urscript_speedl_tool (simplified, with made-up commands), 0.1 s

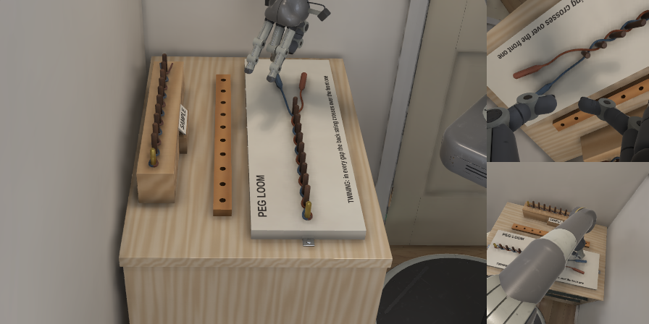R 128 898 1563, 0 100 0, -54 0 -84, 29, tips 0 -27 158, 30 123 159, 0 25 160, -30 124 157. Base. Camera 1862, 2 62 78, 100 -2 0

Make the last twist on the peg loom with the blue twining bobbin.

speedl(in_tool([0.135, 0.214, 0.009, -0.01, 0.01, -0.59]), a=5)
rq_move(207)
set_thumb([0.000, 0.000, 0.000])
set_index([0.000, 0.000, 0.000])
set_middle([0.000, 0.000, 0.000])
set_ring([0.000, 0.000, 0.000])
set_base([0.000, 0.000, 0.00])
